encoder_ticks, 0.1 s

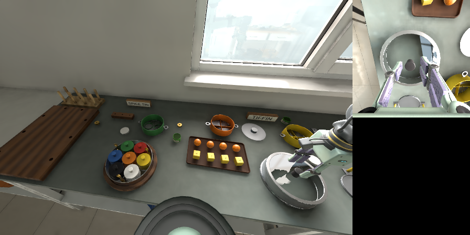R joints 108 98 -78 105 -78 99 -92, 502 -390 113, 0 1 -100, 100 1 0, 43. Torso joints 620. Base. Camera 237 11 552, 70 10 -70, 14 -99 0
3279,3164,1156,3241,1156,3173,1000,43,620,0,0,2048

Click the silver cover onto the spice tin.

3282,3163,1153,3225,1146,3173,979,43,620,0,0,2048
